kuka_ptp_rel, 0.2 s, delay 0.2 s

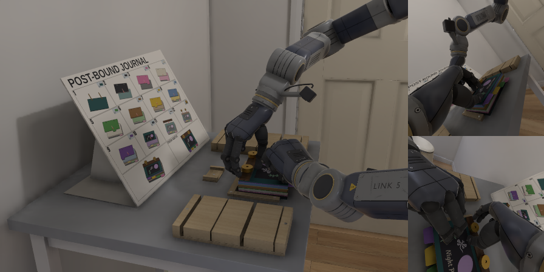R joints 27 62 -100 96 42 -51 33, 442 39 52, -1 -1 -100, 67 75 -1, 42, tips 15 18 125, 23 76 125, 6 75 126, -10 40 66, -22 39 60. L joints 92 48 -140 101 -5 23 34, 367 48 55, 39 -60 -70, -39 58 -72, 11, tips 15 -34 124, 23 -61 125, 6 -60 125, -10 -40 66, -21 -39 60. Torso joints 601. Base. Camera 281 813 414, 30 -89 -34, -95 -31 -3

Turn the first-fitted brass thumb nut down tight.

R: PTP_REL {A1 -1.37, A2 1.39, A3 1.14, A4 -5.88, A5 19.90, A6 -1.02, A7 -28.31}
R: GRIP(41.6)
R: SET_index({index_x 0.4, index_y 0.9, index_z 0.3})
L: PTP_REL {A1 0.10, A2 0.00, A3 -0.08, A4 0.10, A5 -0.03, A6 -0.05, A7 -0.06}
L: GRIP(35.8)
